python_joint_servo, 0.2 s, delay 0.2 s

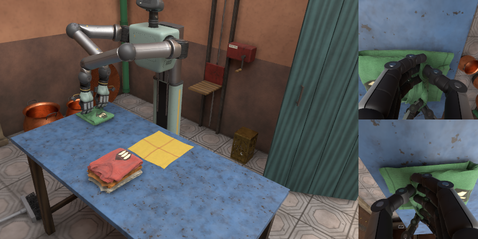R joints 100 26 -121 127 -65 -22 99, 425 -119 849, 24 0 -97, 3 100 0, 2, tips 0 -15 144, 23 -3 144, 0 4 147, -23 -4 145. L joints 96 -10 -117 70 -61 13 -98, 537 -114 851, 4 -7 -100, -2 -100 7, 2, tips 0 17 143, 23 5 144, 0 -2 147, -23 3 145. Torso joints 730. Base. Camera 1437 1307 1716, -70 -53 -48, -63 77 6
right.servo_j([1.746, 0.453, -2.116, 2.217, -1.132, -0.385, 1.722])
right.gripper.move(0.002)
right.move_thumb(0.000, -0.015, 0.144)
right.move_index(0.023, -0.003, 0.144)
right.move_middle(0.000, 0.004, 0.147)
right.move_ring(-0.023, -0.004, 0.145)
left.servo_j([1.676, -0.171, -2.041, 1.228, -1.064, 0.219, -1.717])
left.gripper.move(0.002)
left.move_thumb(0.000, 0.017, 0.143)
left.move_index(0.023, 0.005, 0.144)
left.move_middle(0.000, -0.002, 0.147)
left.move_ring(-0.023, 0.003, 0.145)
torso.move(0.730)
base.move(0.000, 0.000, 0.000)

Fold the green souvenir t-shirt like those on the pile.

right.servo_j([1.742, 0.458, -2.119, 2.216, -1.129, -0.389, 1.715])
right.gripper.move(0.036)
right.move_thumb(0.000, -0.030, 0.145)
right.move_index(0.023, 0.022, 0.146)
right.move_middle(0.000, 0.026, 0.146)
right.move_ring(-0.023, 0.029, 0.146)
left.servo_j([1.672, -0.178, -2.044, 1.218, -1.062, 0.220, -1.718])
left.gripper.move(0.039)
left.move_thumb(0.000, 0.031, 0.144)
left.move_index(0.023, -0.029, 0.146)
left.move_middle(0.000, -0.029, 0.146)
left.move_ring(-0.023, -0.024, 0.146)
